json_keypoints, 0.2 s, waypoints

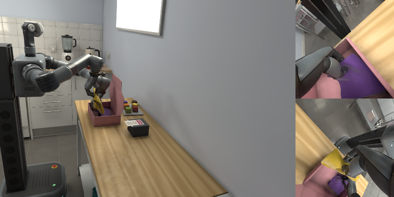R 442 -248 1027, 48 26 -84, -87 -2 -50, 0, tips 16 45 120, 24 58 124, 6 58 123, -13 54 121. L 493 -60 842, 31 -5 -95, 95 3 31, 0, tips 17 -45 121, 25 -59 125, 6 -58 124, -13 -52 121. Base. Camera 225 -1598 1478, 38 87 -32, 92 -37 9
{"right": {"points": [384.7, -279.5, 1127.6, 450.4, -248.1, 1031.7, 433.0, -248.5, 1021.8], "thumb": [16.2, 45.2, 120.3], "index": [24.5, 57.8, 124.1], "middle": [5.6, 57.8, 123.2], "ring": [-13.2, 53.8, 120.8]}, "left": {"points": [456.0, -55.0, 956.5, 502.6, -60.2, 845.5, 483.6, -60.8, 839.4], "thumb": [16.8, -44.7, 120.8], "index": [24.6, -58.8, 124.8], "middle": [5.6, -57.8, 124.2], "ring": [-13.0, -52.0, 120.5]}, "base": [0.0, 0.0, 0.000]}

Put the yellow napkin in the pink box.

{"right": {"points": [385.1, -278.6, 1127.6, 450.7, -247.2, 1031.7, 433.4, -247.6, 1021.8], "thumb": [20.8, 66.5, 109.3], "index": [23.5, 40.9, 116.9], "middle": [5.6, 51.0, 120.1], "ring": [-13.3, 53.8, 120.8]}, "left": {"points": [451.8, -57.8, 948.8, 495.2, -58.7, 836.5, 476.1, -60.2, 830.9], "thumb": [20.7, -66.9, 109.4], "index": [22.6, -40.0, 116.6], "middle": [5.6, -50.1, 120.2], "ring": [-13.1, -51.9, 120.5]}, "base": [-0.1, 0.0, 0.000]}
